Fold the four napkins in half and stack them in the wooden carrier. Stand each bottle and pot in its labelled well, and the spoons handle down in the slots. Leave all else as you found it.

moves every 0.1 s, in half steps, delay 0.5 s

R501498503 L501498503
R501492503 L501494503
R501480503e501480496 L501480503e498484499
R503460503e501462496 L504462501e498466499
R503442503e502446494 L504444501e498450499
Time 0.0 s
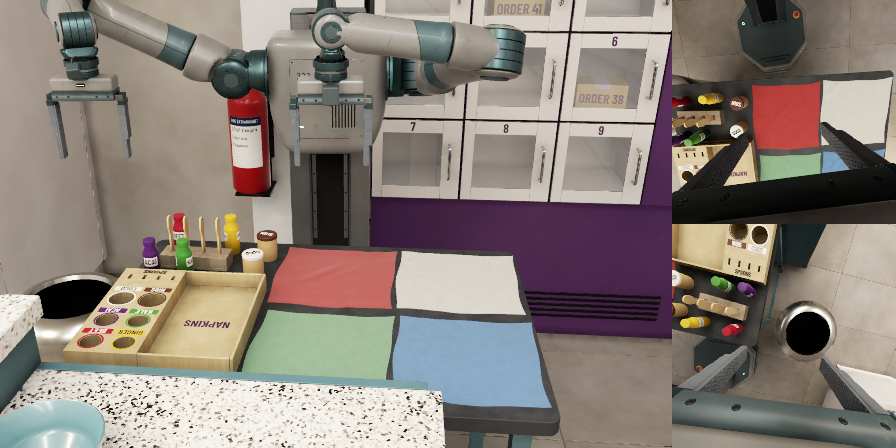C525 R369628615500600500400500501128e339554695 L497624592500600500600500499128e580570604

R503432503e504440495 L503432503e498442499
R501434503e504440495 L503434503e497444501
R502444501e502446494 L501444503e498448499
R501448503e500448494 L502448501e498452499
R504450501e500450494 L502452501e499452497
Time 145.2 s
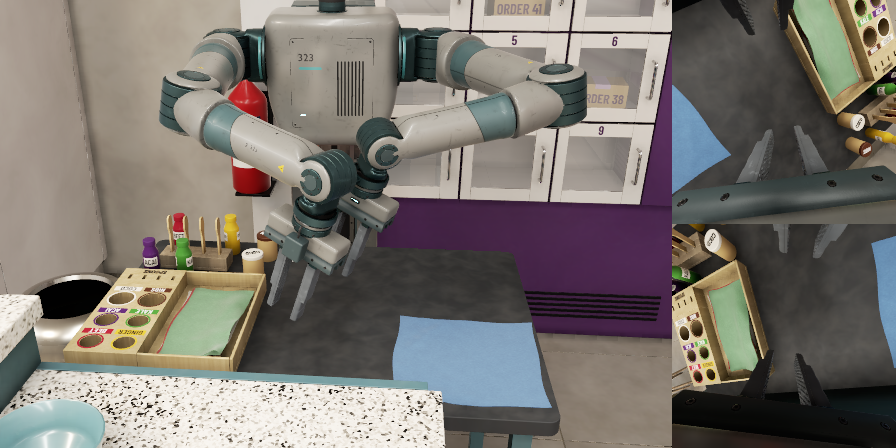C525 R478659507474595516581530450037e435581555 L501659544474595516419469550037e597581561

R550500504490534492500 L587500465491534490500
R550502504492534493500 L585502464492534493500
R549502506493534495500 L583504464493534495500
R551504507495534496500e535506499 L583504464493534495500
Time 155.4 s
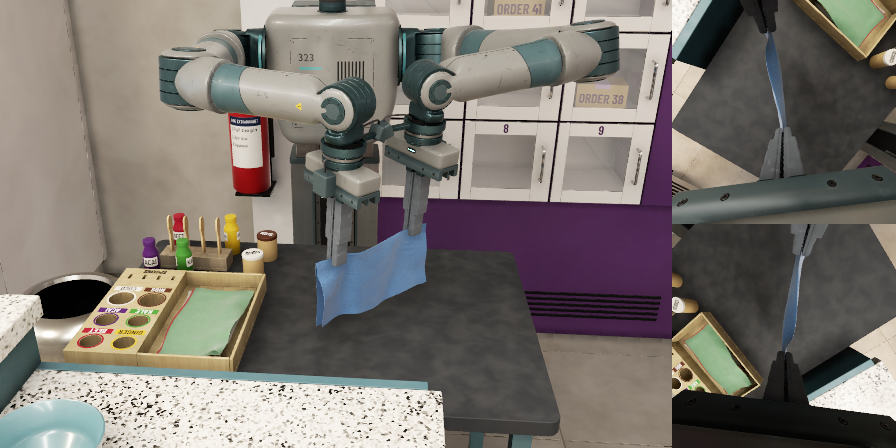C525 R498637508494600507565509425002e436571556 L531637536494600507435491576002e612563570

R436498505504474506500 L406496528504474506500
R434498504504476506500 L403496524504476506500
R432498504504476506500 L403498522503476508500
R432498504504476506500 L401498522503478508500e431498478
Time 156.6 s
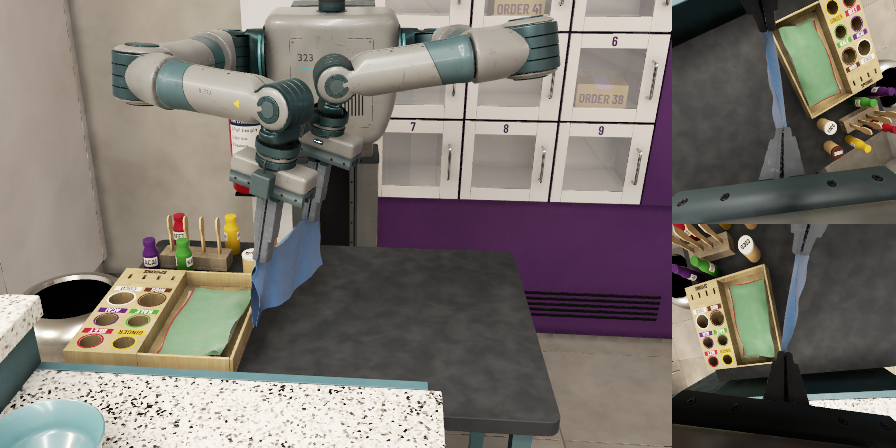C525 R467636509482598508590520460002e415569559 L485636549482598508411480540002e582559559

R432498508502478507500 L400498515501478509500
R431500507501480509500 L400500515502480511500
R426502508503482510500 L398502514502482511500
R421506510502486511500 L399506512502486511500
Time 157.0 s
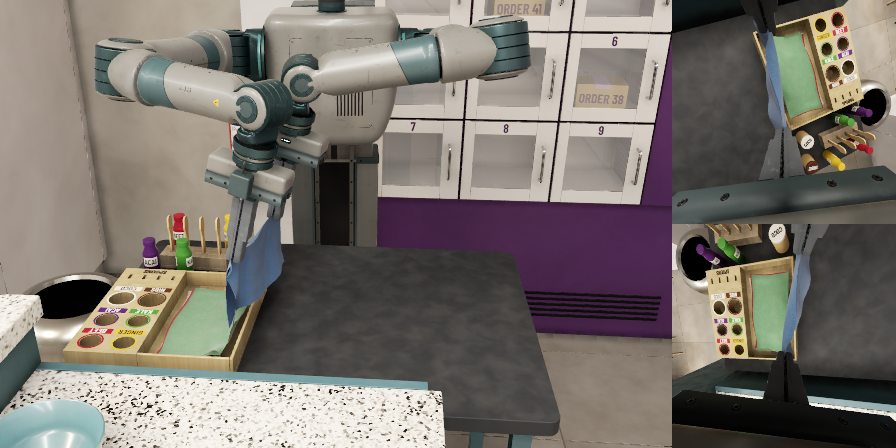C525 R456636510477597507593524473002e407567561 L468636552478597507407477528002e569559556

R415510510502490511500 L399510512501490513500
R410514510501494513500 L401514513501494513500
R409516512501496513500 L405516512501496515500
R414516512501498513500e463504518 L412516511499498514500
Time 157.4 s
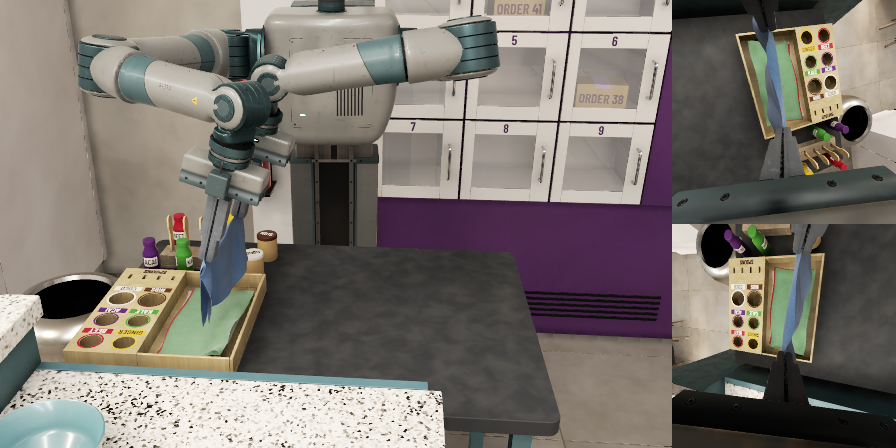C525 R444636510472596504595528485002e400566563 L451636554472596505405472515002e556559556

R421514510501500513500 L421514510499500513500
R434510509502500511500 L434510509500500511500
R448508508500500511500 L448508508500500511500
R461506506 L462506504
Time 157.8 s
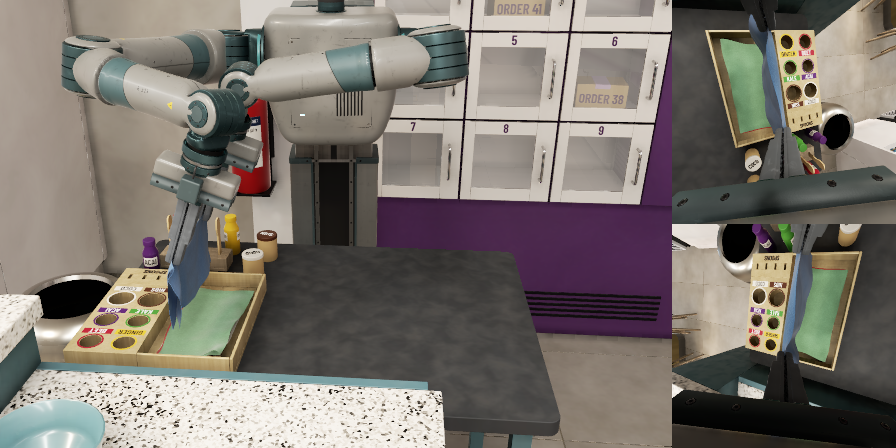C525 R429638512466594503593535491002e391567567 L434638556466594504407466510002e543562556

R474504505500500506500 L475504503500500506500
R486500503 L486502503
hold
R499498502500500500500
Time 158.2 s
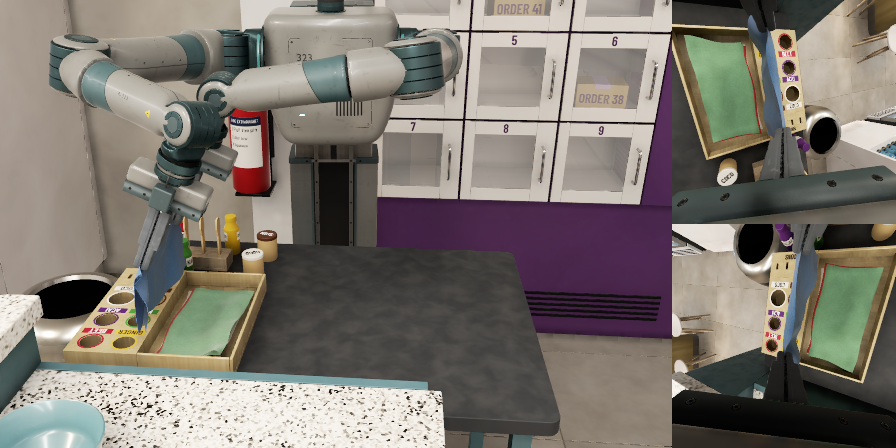C525 R416641513459591504591541491002e385568570 L421641557460591504409459509002e533567557

L503498503
hold
hold
hold
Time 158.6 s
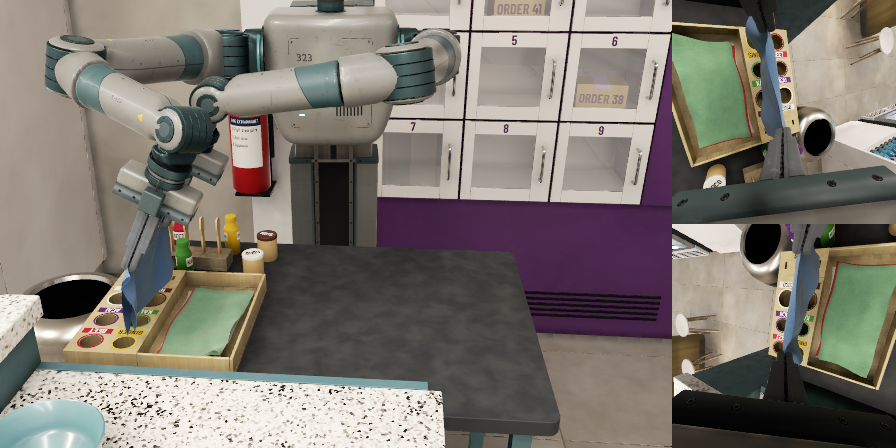C525 R411642513456590504590544491002e382568572 L416642557457590504410457509002e530569557

hold
R507498503 L506498502
L507498503
hold
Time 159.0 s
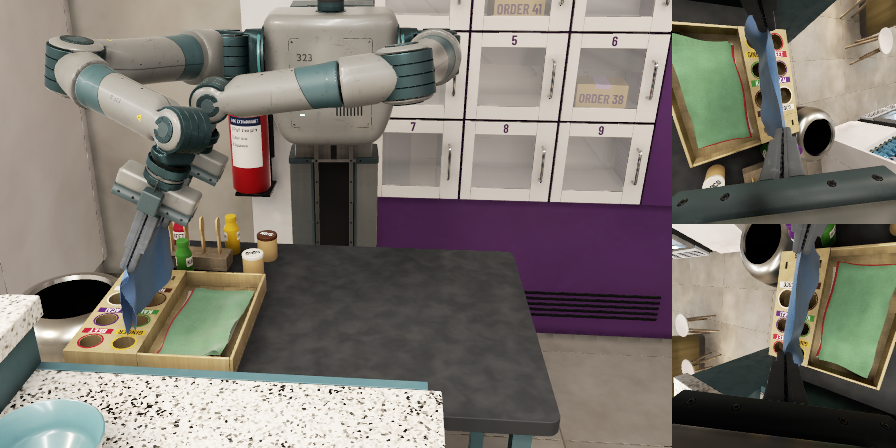C525 R411642513457590504590543491002e382568572 L416642557457590504410456509002e530569557

hold
hold
hold
hold
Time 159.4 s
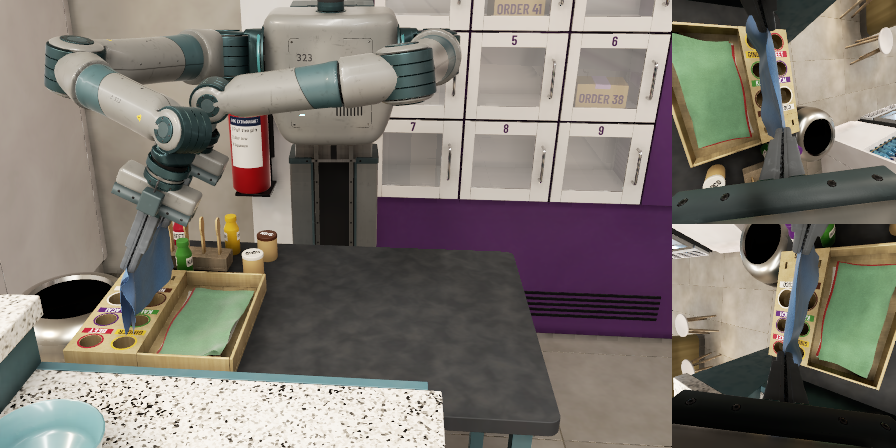C525 R412642514457590504590543491002e382568572 L416642557457590504410456509002e530569557

hold
hold
hold
hold
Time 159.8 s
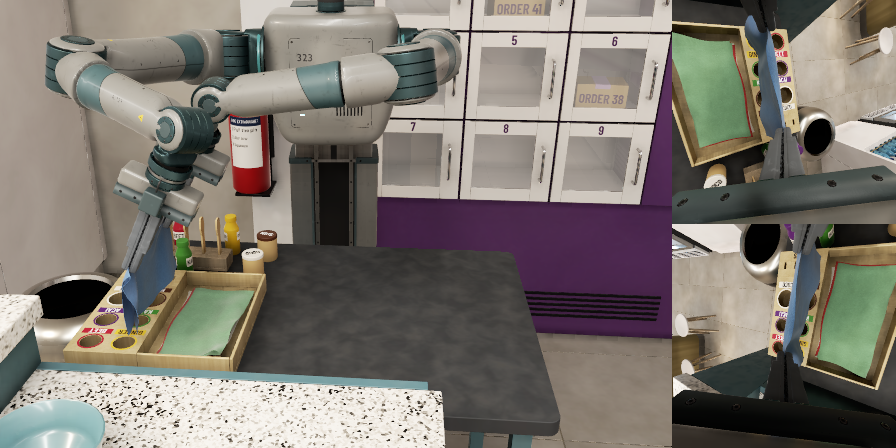C525 R412642514457590504590543491002e382569571 L417642557457590504410456509002e530569557

hold
hold
R506498502 L503500499500498500500
R510500502 L503504497
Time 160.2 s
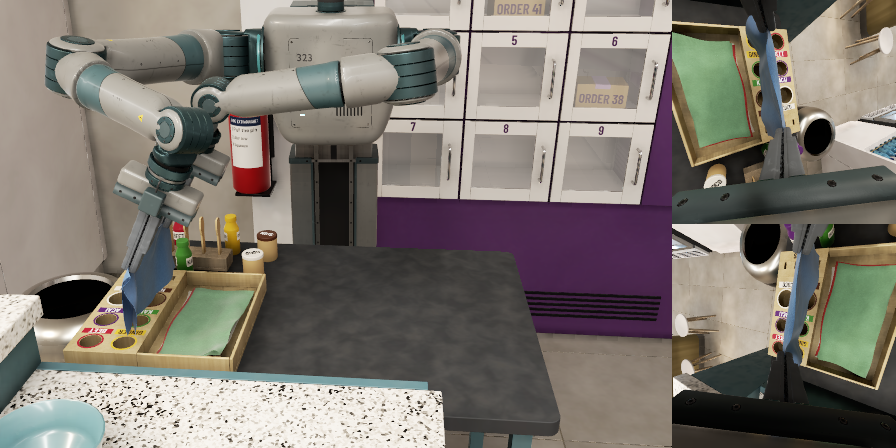C525 R412642514457590504590543491002e382569571 L417642557457590504410456509002e530569557

R514508501499500502500 L510510497501498503500
R516514502500500504500 L515516499
R521524502 L522524500500500504500
R525528501500500506500 L524528499500500506500
R528530500500500506500 L526530499500500506500
